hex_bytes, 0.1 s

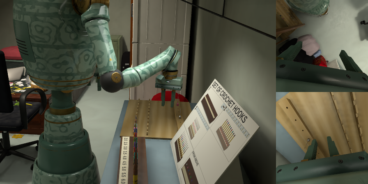R 142 470 1283, -1 100 0, -96 -1 30, 30. L -247 546 1762, 0 100 0, -62 0 79, 110. Base. Camera 566, 1 31 95, 100 -2 0

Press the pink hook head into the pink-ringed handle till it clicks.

6877D783B800800800BAD800800800800800800000800800800
